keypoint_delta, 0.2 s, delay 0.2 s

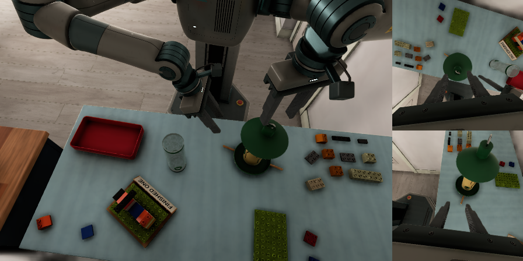R 71 589 358, 48 87 -10, -21 0 -98, 49. L 200 438 285, 0 100 0, -96 0 -28, 59. Camera 725, 1 87 48, 100 -1 0

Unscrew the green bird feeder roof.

R505545498520491465493490474 L500500500517499574485500426
